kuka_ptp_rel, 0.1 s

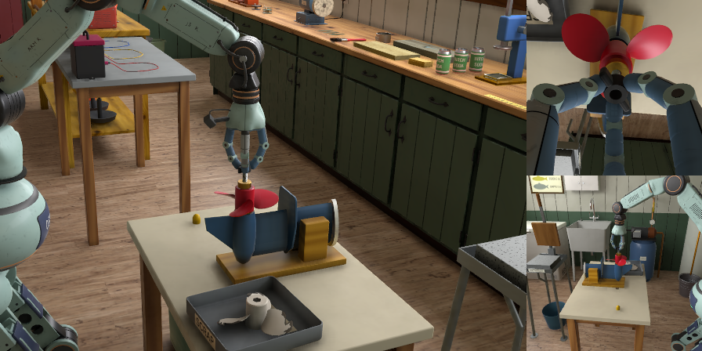R joints 19 31 80 3 61 -96, 533 -187 276, 1 0 -100, 25 97 0, 19, tips 0 -17 147, 16 9 147, -15 9 146. Torso joints 283. Base. Camera 217 -1551 796, 24 90 -36, 97 -24 3

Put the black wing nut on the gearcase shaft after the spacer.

PTP_REL {A1 -0.02, A2 0.15, A3 0.20, A4 0.01, A5 -0.35, A6 0.00}
GRIP(3.8)
